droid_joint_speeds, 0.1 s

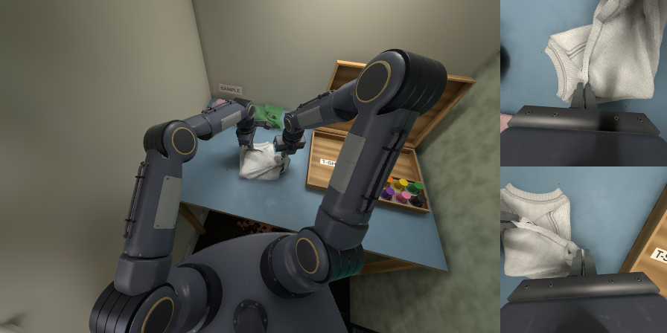R joints 2 31 -9 108 -28 32 17, 464 -285 61, 14 -1 -99, -10 -100 0, 3. L joints -27 78 13 48 -24 64 -77, 553 -160 42, -3 -14 -99, -87 49 -5, 3. Torso joints 465. Base. Head -15 57. Camera 41 -20 706, 52 -14 -84, -26 -97 0

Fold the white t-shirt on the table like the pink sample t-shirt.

[0.00, 0.00, 0.00, 0.00, 0.00, 0.00, 0.00, 0.99, 0.05, 0.06, 0.05, -0.07, 0.03, 0.00, -0.07, 0.88, 0.000, 0.000, 0.000, 0.00, 0.00, 0.00]
